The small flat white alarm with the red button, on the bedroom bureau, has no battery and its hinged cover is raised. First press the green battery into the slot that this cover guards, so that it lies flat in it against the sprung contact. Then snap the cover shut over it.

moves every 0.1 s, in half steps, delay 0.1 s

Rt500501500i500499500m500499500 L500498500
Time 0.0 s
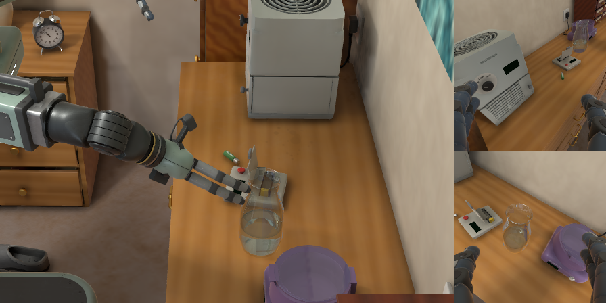C538 R500722515571563530554477419126t500425646i512574647m488574647e434684507 L469714676574542447434527430126t500575645i512426647m488426647e408689689

R504502518498498502500t500512500i500488500m500488500
R510504543497494505500
R519508576493490507500t500510499i500490499m500490499
R524514604489486510500t500507499i500490499m500490499
R527518621487486510500t500506500i500489500m500489500
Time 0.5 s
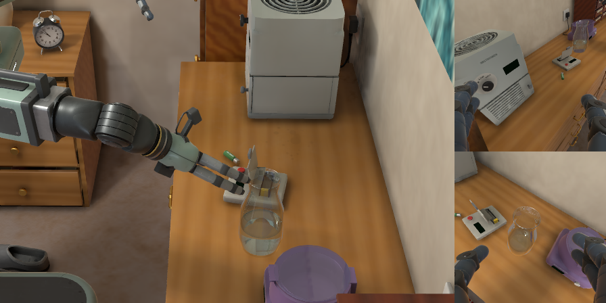C538 R502723525568567531559477422103t500439645i512559647m488559647e437684514 L469714676574542447434527430126t500575645i512426647m488426647e408689689

R528522629485486510500t500506500i500488500m500488500
R526524632487486510500t500506500i500488500m500488500
R524528632487486510500t500507500i500489500m500489500
R524532632489488512500t500508500i500495500m500495500
R522536630489490512500t500509500i500497500m500497500
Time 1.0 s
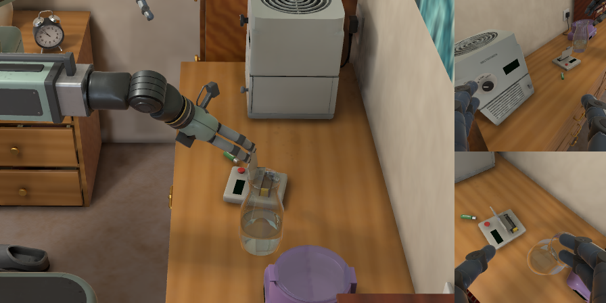C538 R508729551560574531567475431077t500449646i512543647m488543647e446685534 L469714676574542447434527430126t500575645i512426647m488426647e408689689

R522538630489490512500t500509500
R522542628489490512500t500506500i500491499m500491499
R522544628490492514500t500502500i500499500m500499500
R521550626490492517500t500507499i500495500m500495500
R519554625491494519500t500501500i500503501m500503501
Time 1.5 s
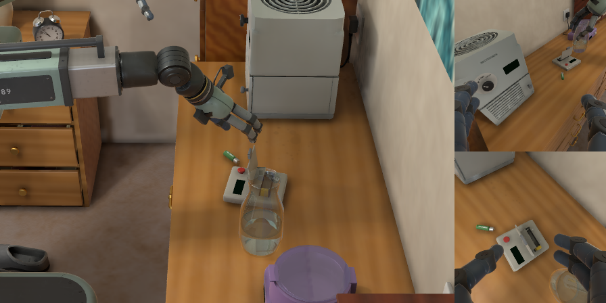C538 R512738577550582528574476437063t500458645i512538646m488538646e457688555 L469714677574542447434527430126t500575645i512426647m488426647e408689689

R519560621491496521500
R516568615488498528500i500503500m500503500
R513576609486502532500
R509582596485504536500
R503586578483508539500
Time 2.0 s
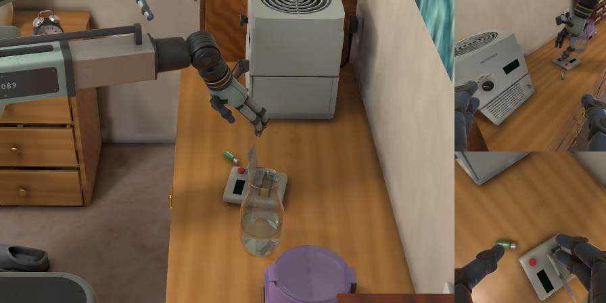C538 R515752599534592521578486439065t500458646i512541647m488541647e471695578 L469714677574542447434527430126t500575645i512426647m488426647e408689689

R498580557483510537500
R498568541484510532500
R496548527487506524500
R498526514
hold
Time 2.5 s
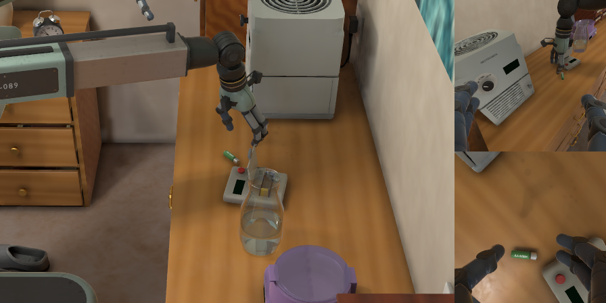C538 R514765608515598511576495436066t500458646i512541647m488541647e482702591 L469714677574541447434527430126t500575645i512426647m488426647e408689689

hold
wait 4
R499498496
hold
hold
hold
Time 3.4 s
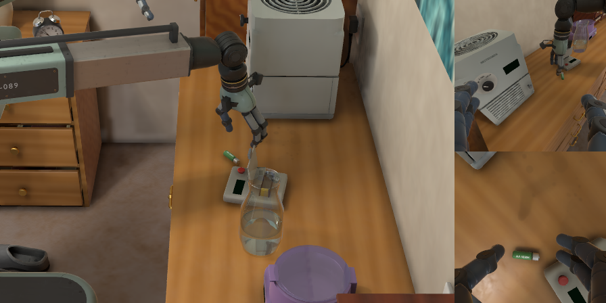C538 R514765607514598510576496436066t500458646i512541647m488541647e483702591 L469714677574541447434527430126t500575645i512426647m488426647e408689689

R500502498
R489520491
R476542485
R472552484
R476552485500498500500
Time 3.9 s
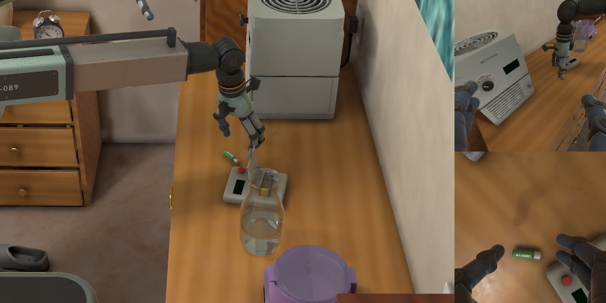C538 R511770606514598510576496436066t500458646i512541647m488541647e480707590 L469714677574541447434527430126t500575645i512426647m488426647e408689689

R480546487
R486538488
R491526491
hold
hold
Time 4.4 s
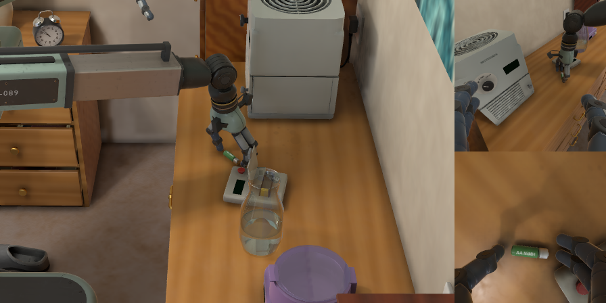C538 R509778604514598510577496436066t500458646i512541647m488541647e477713588 L469714677574541447434527430126t500575645i512426647m488426647e408689689

hold
Rt500506500i500494500m500494500
Rt500512500i500488500m500488500
Rt500512500i500488500m500488500
Rt500503500i500498500m500498500
Rt500507499i500495499m500495499
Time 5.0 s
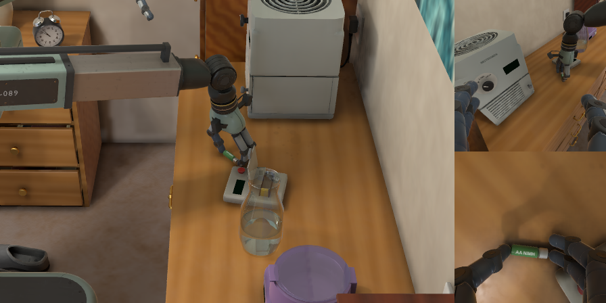C538 R508778604514599510577496436047t500467646i512531647m488531647e477713588 L469714677574541447434527430126t500575645i512426647m488426647e408689689

Rt500510498i500494499m500493499
hold
Rt500509498i500495499m500491498
Ri500496499m500489498
hold
hold
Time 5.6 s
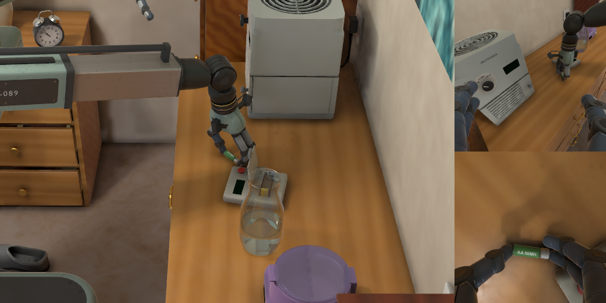C538 R508778604514599510577496436041t500470645i512523645m488532647e477713588 L469714677574541447434527430126t500575645i512426647m488426647e408689689

R500474500500498498500
R502452500501492496500
R506434497507472489500
R509430493509450481500
R520428487512432472500
R532426483512422468500
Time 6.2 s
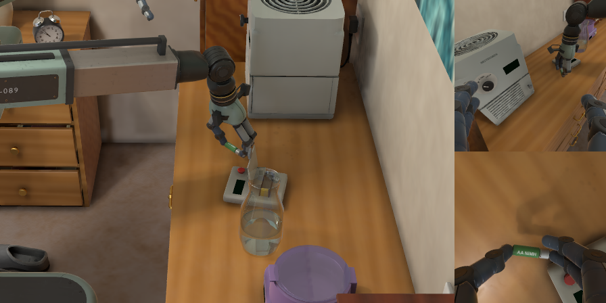C538 R510768604518597516586492450040t500470645i512523645m488532647e475705584 L469714677574541447434527430126t500575645i512426647m488426647e408689689

R543426476511416466500
R550424469507412465500
R555426460505410465500
R558428454501410465500
R555438446499410466500
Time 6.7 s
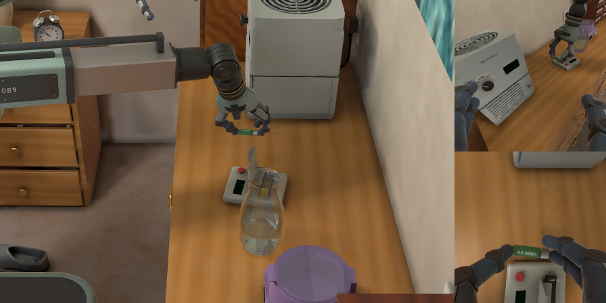C538 R519754599525590535596472504040t500470645i512523645m488532647e481696570 L469714677574541447434527430126t500575645i512426647m488426647e408689689

R550446441496408468500
R542458436492408471500
R533468435488408473500
R526482438484408474500
R516492443483408476500
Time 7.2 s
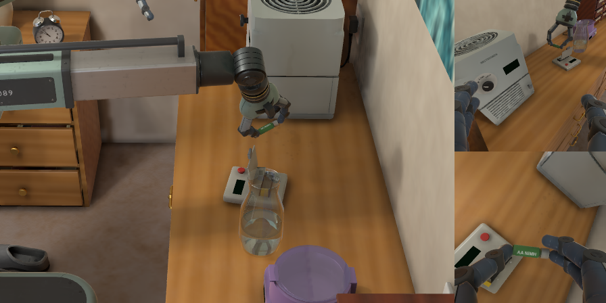C538 R527744587517588544568457559040t500470645i512523645m488532647e493690556 L469714677574541447434527430126t500575645i512426647m488426647e408689689

R510504452479408479500
R507512461477410481500
R504516471477420483500
R501514480480436487500
R500510488487458492500
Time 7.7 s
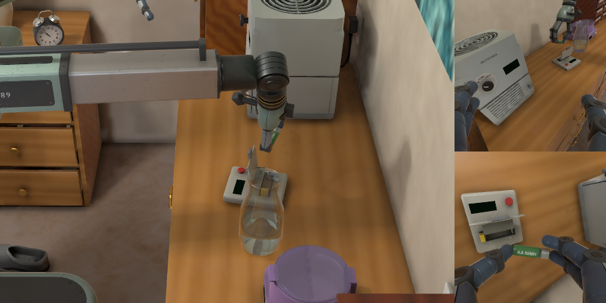C538 R529746579504592538516462591040t500470645i512523645m488532647e502689553 L469714677574541447434527430126t500575645i512426647m488426647e408689689

hold
R500502498496490499500
hold
R500498500
hold
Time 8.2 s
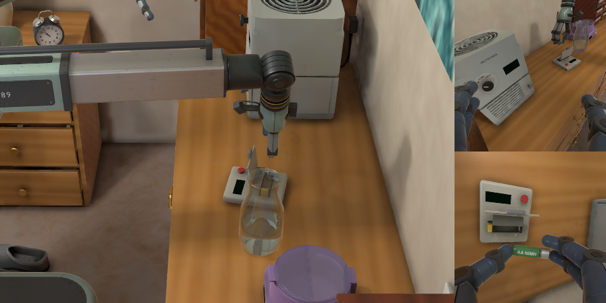C538 R529747578502594534502466594040t500470645i512523645m488532647e503689554 L469714677574541447434527430126t500575645i512426647m488426647e408689689

hold
hold
R498524500502500500500
R498550500504498497500
R498574502504496497500
R498580502504496497500
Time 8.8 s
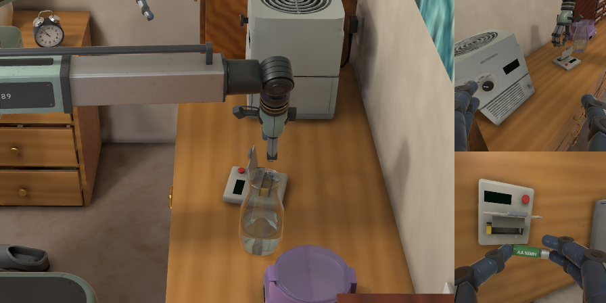C538 R529753578502594535501465594040t500470645i512523645m488532647e502695554 L469714677574541447434527430126t500575645i512426647m488426647e408689689

R496576501
R494562501502498500500
R494548501
R496538501
R498530500
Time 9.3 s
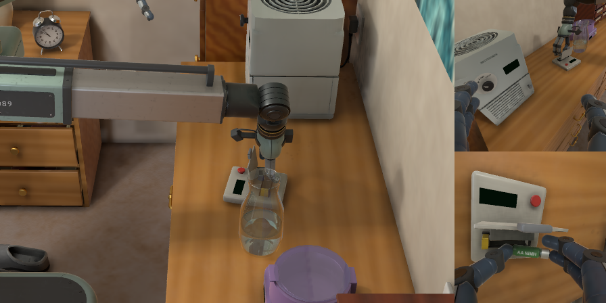C538 R528766578502593536499464593040t500470645i512523645m488532647e502706554 L469714677574542447434527430126t500575645i512426647m488426647e408689689

R498522500
hold
R500506498
hold
R500500498
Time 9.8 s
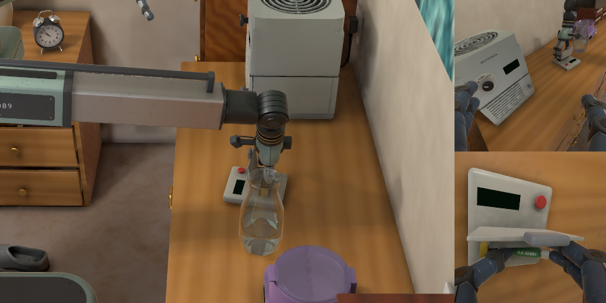C538 R528769578502593536499464593040t500470645i512523645m488532647e502708554 L469714677574541447434527430126t500575645i512426647m488426647e408689689

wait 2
Rt500504499m500494499
R500498500t500501500m500499500
Rt500498500i500502500m500502500
Rt500496500i500505500m500504500
hold
Ri500504500m500502500
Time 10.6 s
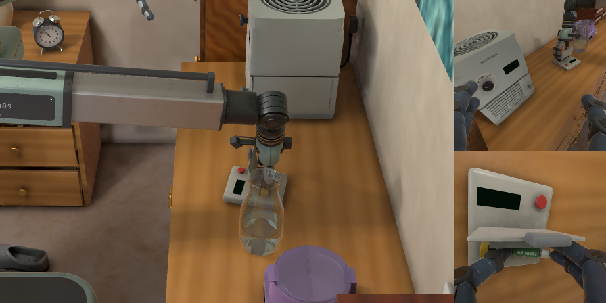C538 R528769578502593536499464593046t500467645i512525645m488535647e502708554 L469714677574541447434527430126t500575645i512426647m488426647e408689689

Ri500505501m500499500
hold
hold
Rt500499500
hold
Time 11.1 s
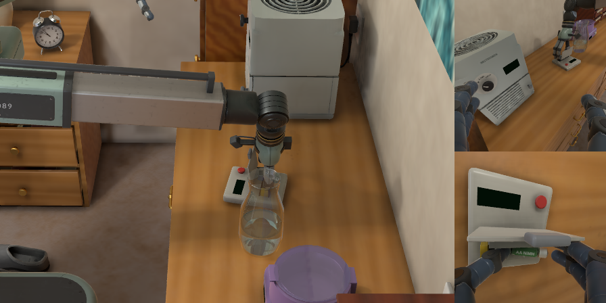C538 R528769578502593536499464593050t500466645i512531646m488535647e502708554 L469714677574541447434527430126t500575645i512426647m488426647e408689689

hold
hold
hold
hold
R502490500490500501500
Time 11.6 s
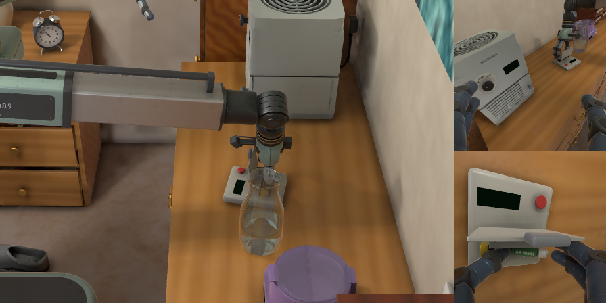C538 R528769578502593536499464593050t500465645i512531646m488535647e502708554 L469714677574541447434527430126t500575645i512426647m488426647e408689689

R504482499482502502500
R512482500476508499500
R520488501477516495500i500501500
R526498500481520491500i500502500
R526504498486520488500i500503500
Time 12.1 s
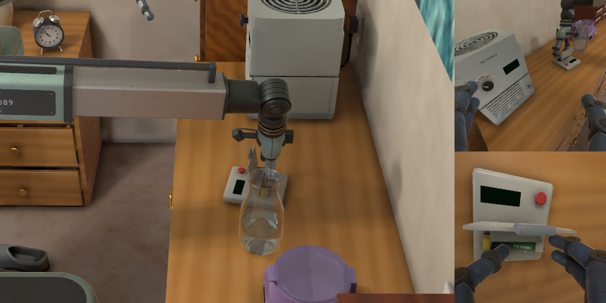C538 R530767578504597525504475597051t500465645i512531646m488535647e503705560 L469714677574541447434527430126t500575645i512426647m488426647e408689689

R517508494492516489500
R508510487
R500510482i500501501
R495510480
R493510481
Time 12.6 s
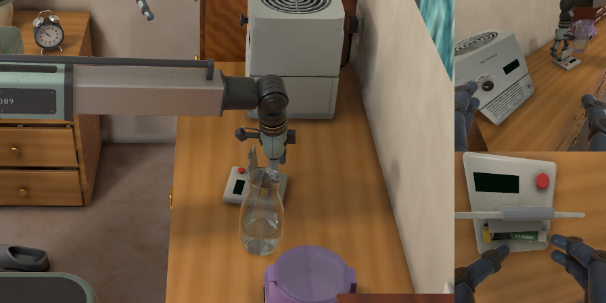C538 R532769576511597520511479597052t500465645i512534646m488535647e501706560 L469714677574541447434527430126t500575645i512426647m488426647e408689689

R493508481
R493506481
R495502480
R496496486
R499492494
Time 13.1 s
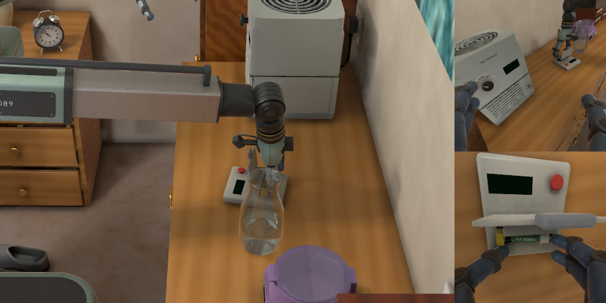C538 R531770573511597520511479597052t500465645i512534647m488535647e500707557 L469714677574541447434527430126t500575645i512426647m488426647e408689689

hold
R502494500
hold
hold
hold
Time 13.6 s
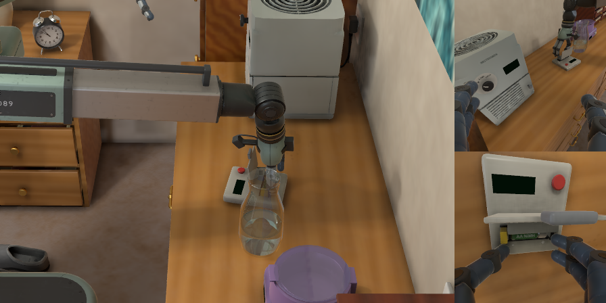C538 R531769572511597520511479597052t500465645i512534647m488535647e500707557 L469714677574541447434527430126t500575645i512426647m488426647e408689689

R500496498494500501500
R502496498488500502500
R502496498484500502500
R502496498482500500500
R500502498
R498508498492500501500
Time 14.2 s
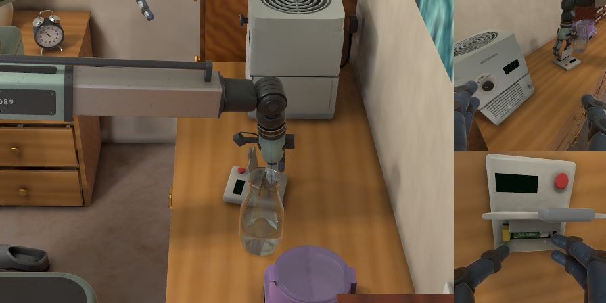C538 R532769572510599512511487599052t500465645i512534647m488535647e501706561 L469714677574541447434527430126t500575645i512426647m488426647e408689689

hold
R500506498
R499502496
R499502492
R499502490
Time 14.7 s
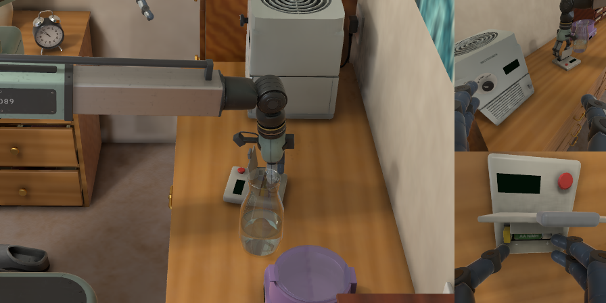C538 R531770572510599509511490599053t500465645i512535647m488535647e501706562 L469714677574541447434527430126t500575645i512426647m488426647e408689689

R499502490
hold
Ri500498499
Ri500497499
hold
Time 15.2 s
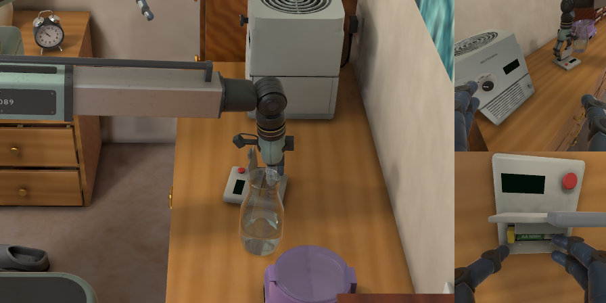C538 R531770570510599509511490599053t500465645i512535646m488535647e501707561 L469714677574541447434527430126t500575645i512426647m488426647e408689689

hold
R502476498500500498500
R500452500499502494500
R493424505495508476500
R476410515488514457500i500500501
R445408528483524438500i500501501
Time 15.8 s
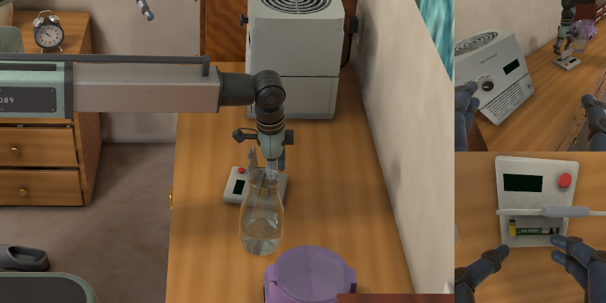C538 R531765570513599508512490599052t500465645i512533646m488535647e498702561 L469714676574542447434527430126t500575645i512426647m488426647e408689689

R418414534482530428500
R388436523480534426500
R376464507477536433500
R383500488471538439500
R408526474469538448500
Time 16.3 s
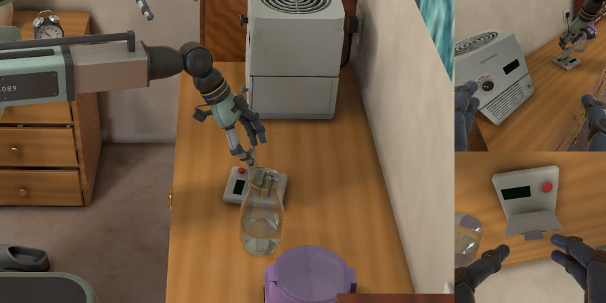C538 R514750574557581485531496595052t500465645i512534647m488535647e452700576 L469714677574541447434527430126t500575645i512426647m488426647e408689689

R456542476476528461500
R503544481
R546528484
R569512485
R582504483
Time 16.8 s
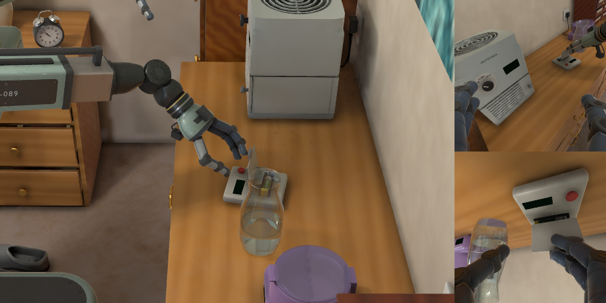C538 R510757570569564466544500590052t500465645i512534647m488535647e447712580 L469714677574541447434527430126t500575645i512426647m488426647e408689689

R586506482
R582516483
R578522481
R566526483
R554526484
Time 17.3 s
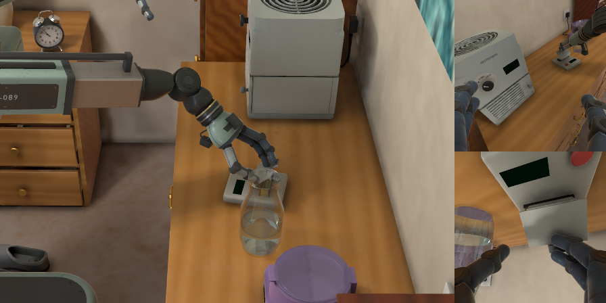C538 R526759566569564466544500590052t500465645i512534647m488535647e463715578 L469714677574541447434527430126t500575645i512426647m488426647e408689689

R535524489
R519524493
R507522495
R504522497
R502520498
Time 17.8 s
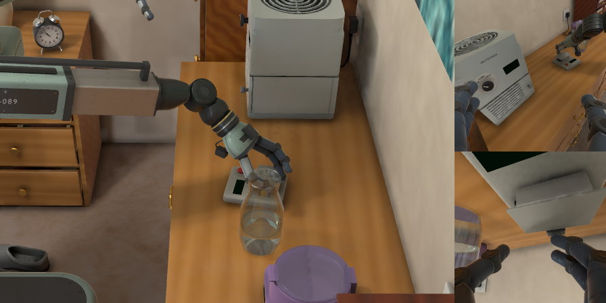C538 R532764565569564467544499590052t500465645i512534646m488535647e467718577 L469714677574541447434527430126t500575645i512426647m488426647e408689689

hold
hold
hold
R499494496i500502501
R500474498
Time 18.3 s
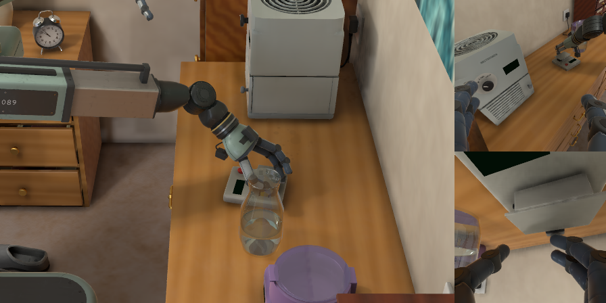C538 R532765565569564467544498590052t500465645i512533646m488535647e467719577 L469714677574541447434527430126t500575645i512426647m488426647e408689689

R492452501496500503500
R483432508
R464420517
R451416523i500499500
R449422523
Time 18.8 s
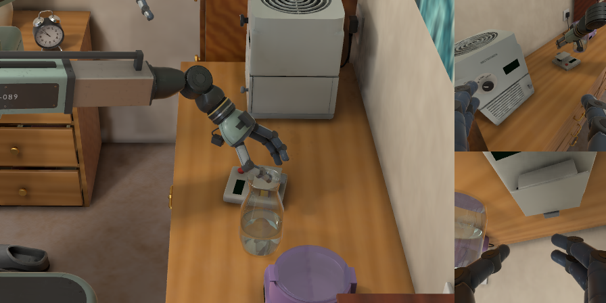C538 R527753567569564466544500590053t500465645i512535647m488535647e462709579 L469714677574541447434527430126t500575645i512426647m488426647e408689689

R456434520
R471458512
R485478506
hold
R498496500
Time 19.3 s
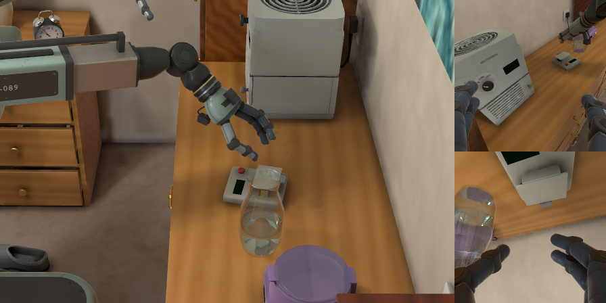C538 R522744570569564466544500590052t500465645i512534647m488535647e457702581 L469714677574541447434527430126t500575645i512426647m488426647e408689689

hold
hold
hold
hold
hold
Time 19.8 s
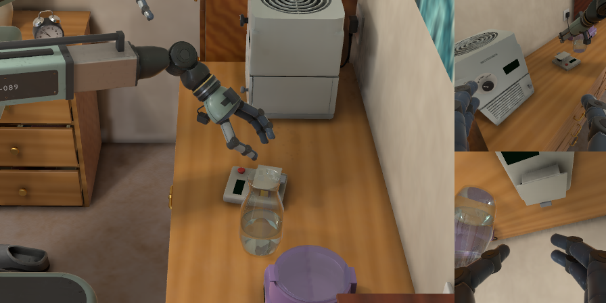C538 R521744570569564466544500590052t500465645i512534647m488535647e457702581 L469714677574541447434527430126t500575645i512426647m488426647e408689689

hold
hold
hold
hold
hold
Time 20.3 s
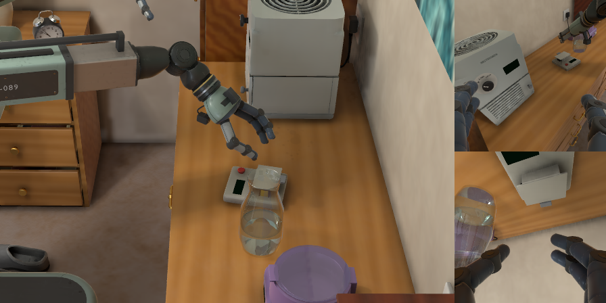C538 R521744570569564466544500590052t500465645i512534647m488535647e457702581 L469714677574541447434527430126t500575645i512426647m488426647e408689689

done
